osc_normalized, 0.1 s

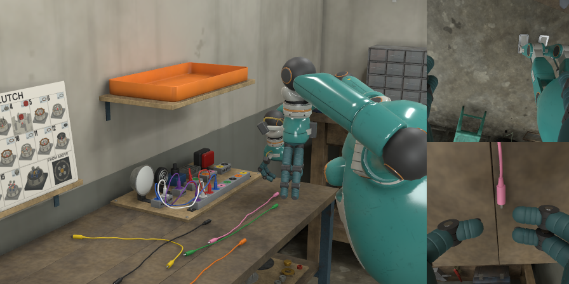R 386 -395 57, -5 -18 -98, 97 -26 -1, 27, tips 0 -23 129, 12 22 130, -12 21 130. L 233 371 325, 0 0 -100, 0 -100 0, 126, tips 0 75 145, 12 -74 147, -12 -74 147. Base. Camera 77 1616 752, 25 -93 -26, -97 -26 0

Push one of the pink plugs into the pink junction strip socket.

[0.010, 0.009, -0.037, -0.002, -0.001, -0.006, 0.58, 0.000, 0.000, 0.000, 0.000, 0.000, 0.000, 0.000, 0.000, 0.000, 0.000, 0.000, 0.000, 0.000, 0.000, 0.000, -1.00, 0.000, 0.000, 0.000, 0.000, 0.000, 0.000, 0.000, 0.000, 0.000, 0.000, 0.000, 0.000]
